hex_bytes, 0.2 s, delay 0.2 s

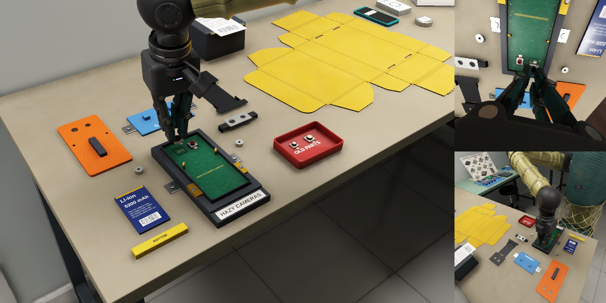R -90 470 635, -5 99 10, -89 0 -46, 10. Base. Camera 536, 1 64 77, 100 -1 0

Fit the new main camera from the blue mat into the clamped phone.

7FF800813800800800F29800800800
